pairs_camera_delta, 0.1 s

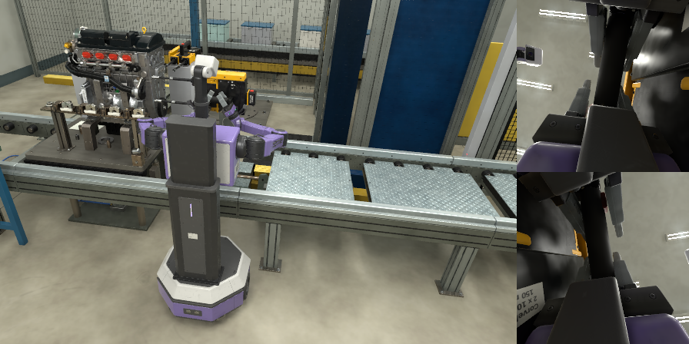R -222 -449 2119, -51 -77 -38, -15 52 -84, 37. L -281 -452 2118, 52 -60 -61, 15 -63 76, 44. Base. Camera 1247, 4 -86 -51

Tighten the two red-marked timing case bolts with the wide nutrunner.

R: position x=-2 y=-12 z=-15 rotation rx=+6.2 ry=+1.8 rz=-1.3 grip=-10 | L: position x=-2 y=-3 z=-11 rotation rx=+2.3 ry=+0.5 rz=+0.6 grip=-1 | base forward=+0 left=+0 turn_left=+0.0
